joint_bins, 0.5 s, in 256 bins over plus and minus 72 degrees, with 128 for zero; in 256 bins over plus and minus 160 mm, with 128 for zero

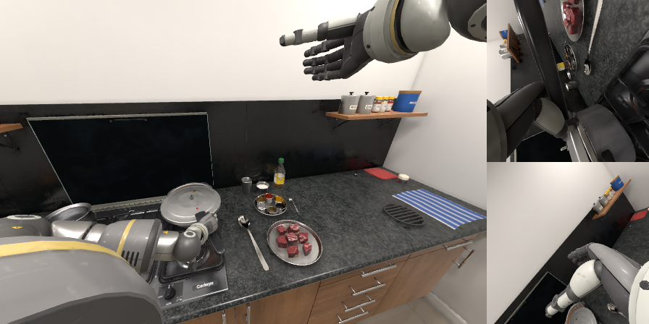R joints 97 20 -54 118 -132 69 -34, 431 131 721, 12 99 -7, 99 -12 -7, 81, tips 13 -10 103, 18 89 104, 3 90 105, -11 90 102, -24 88 86. L joints 6 76 -43 123 -16 -64 31, 446 422 185, 37 79 -50, -90 43 2, 14, tips 14 -25 103, 18 -47 104, 5 -57 104, -10 -66 102, -24 -53 92. Torso joints 402. Camera 119 48 664, 78 47 -41, 52 -86 0

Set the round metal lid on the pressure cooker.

128 128 128 128 128 128 128 255 128 128 128 128 128 128 128 128 128 128 128 128 128 128 128 121 146 131 98 101 182 161 0 128 128 128 128 129 128 128 128 128 129 128 127 128 128 128 128
